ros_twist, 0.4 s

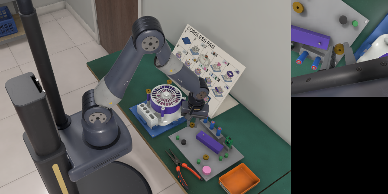R 427 -164 84, 0 0 -100, -72 69 0, 22. Base. Camera -215 -755 1128, 38 58 -72, 84 -55 1

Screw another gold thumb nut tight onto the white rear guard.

twist: {linear: {x: 0.052, y: 0.122, z: 0.084}, angular: {x: -0.01, y: 0.00, z: 1.90}}
gripper: {position: 0.000}
cmd_vel: {linear: {x: 0.000, y: 0.000}, angular: {z: 0.000}}
